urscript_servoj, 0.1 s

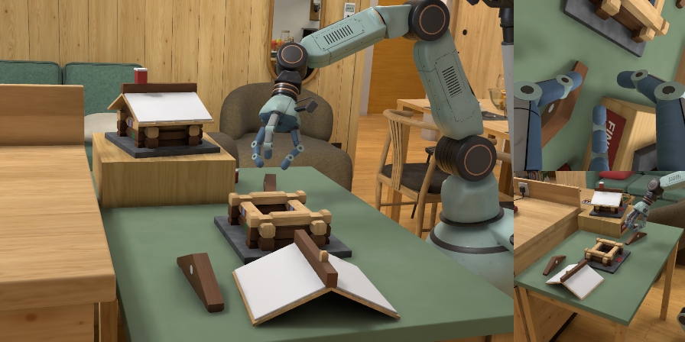R joints -9 6 96 40 51 -20, 530 210 102, 22 57 -79, 96 2 28, 46, tips 0 -31 147, 27 16 147, -27 16 147. Torso joints 14. Base. Camera 736 1568 426, -12 -96 -25, -99 11 6
servoj([-0.1590, 0.1054, 1.6672, 0.6919, 0.8941, -0.3429])
rq_move(172)
set_thumb([0.000, -0.031, 0.147])
set_index([0.027, 0.016, 0.147])
set_middle([-0.027, 0.016, 0.147])
set_torso([0.014])
set_base([0.000, 0.000, 0.0000])

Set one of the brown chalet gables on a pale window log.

servoj([-0.0588, 0.1581, 1.5953, 0.7076, 1.0971, -0.5941])
set_thumb([0.000, -0.032, 0.147])
set_index([0.027, 0.015, 0.147])
set_middle([-0.027, 0.015, 0.147])
